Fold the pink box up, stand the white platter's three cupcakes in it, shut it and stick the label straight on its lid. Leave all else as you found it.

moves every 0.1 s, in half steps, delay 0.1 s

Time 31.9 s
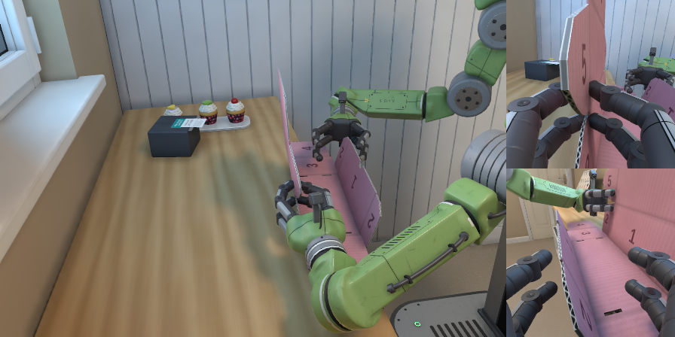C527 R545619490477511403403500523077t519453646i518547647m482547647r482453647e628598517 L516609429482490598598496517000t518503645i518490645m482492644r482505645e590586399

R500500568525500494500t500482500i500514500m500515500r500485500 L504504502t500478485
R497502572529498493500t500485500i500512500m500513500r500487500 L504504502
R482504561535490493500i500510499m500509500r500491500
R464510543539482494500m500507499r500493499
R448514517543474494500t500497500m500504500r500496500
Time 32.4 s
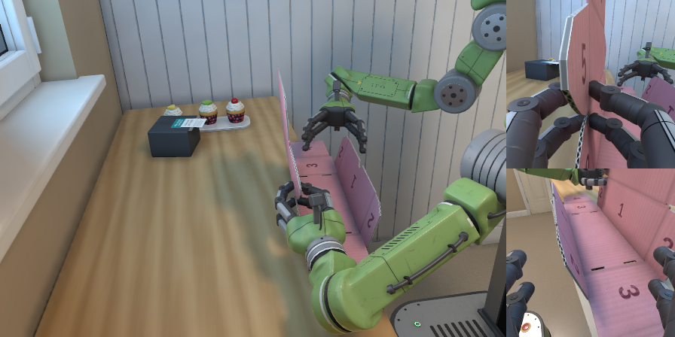C527 R544620505480533408402500521125t519429647i518570647m482570647r482430647e620597521 L516610429482490598598496517000t519503644i518490645m482492644r482504645e590586399

R442516495543472494500
R456510472541480496500i500501500m500501500r500499500
R478506456536490497500e481506488 Le500498500
R497502445532496499500
R503502442526498500500i500491505
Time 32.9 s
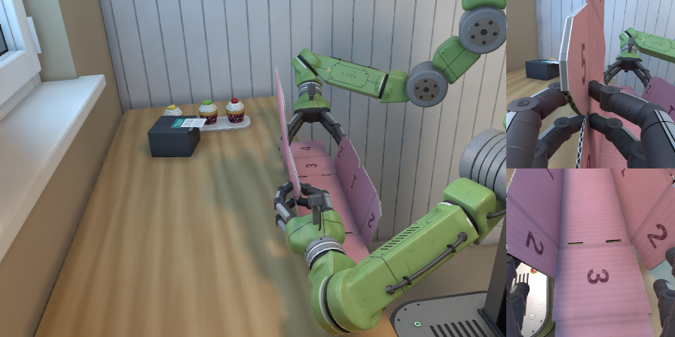C527 R532624504498564423400501504126t519426647i518582643m482574647r482426647e606594526 L515610428482490598598496518000t519502644i518490645m482492644r482505645e590585399

R504500460516498501500t500501500i500488506
Ri500487506
Rt500502500i500486506
Ri500485506
Rt500503501i500484506
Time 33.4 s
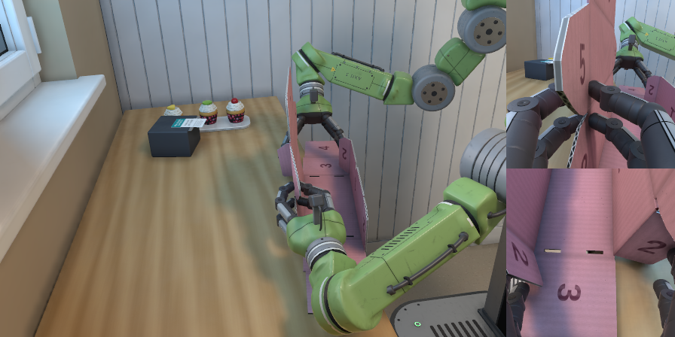C527 R532625497498573432400500503126t518424646i518580644m482574647r482426647e607595523 L516610428483490598598496517000t519503644i518490645m482492645r482505645e590585399

Ri500483506 Lt500478486m500535476r500465475
Rt500503502i500483506
Ri500483505
R504502498t500504502i500484505
Ri500484505
